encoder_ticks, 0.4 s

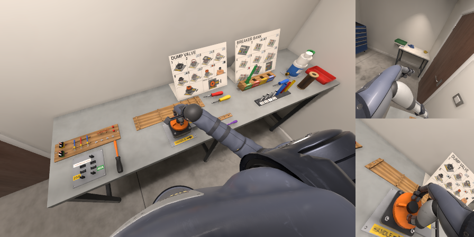R joints 6 27 -28 115 6 -75 37, 475 -183 991, 1 0 -100, 100 -2 1, 40, tips 15 19 124, 24 74 125, 6 75 125, -10 40 65, -22 40 57. L joints -1 139 22 138 -97 102 14, 398 404 1463, 74 40 -54, 48 -88 0, 96, tips 15 12 123, 21 -106 124, 4 -106 125, -13 -107 122, -28 -104 102. Torso joints 915. Base. Head -22 57. Camera 115 -26 1613, 50 -21 -84, -38 -92 0
2115,2356,1733,3356,2111,1193,2469,40,15,19,124,24,74,125,6,75,125,-10,40,65,-22,40,57,2035,3633,2300,3618,950,3212,2204,96,15,12,123,21,-106,124,4,-106,125,-13,-107,122,-28,-104,102,915,0,0,2048,1794,2700

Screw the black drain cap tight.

2121,2357,1736,3370,2118,1173,2467,62,15,6,124,24,88,126,6,88,125,-10,40,66,-22,40,59,2035,3633,2300,3618,950,3212,2204,96,15,12,123,21,-106,124,4,-106,125,-13,-107,122,-28,-104,102,915,0,0,2048,1795,2699
